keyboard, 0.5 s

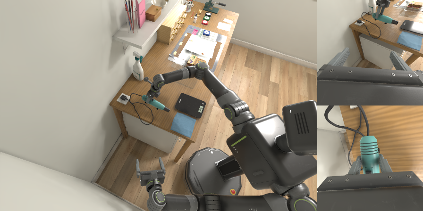R -9 979 642, -28 96 -8, 50 21 84, 44. L 1 870 184, -17 45 88, 98 14 13, 110. Camera 1848, 5 85 52, 100 -6 0

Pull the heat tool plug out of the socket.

R> d18 f47 w99 i1 l1 x17
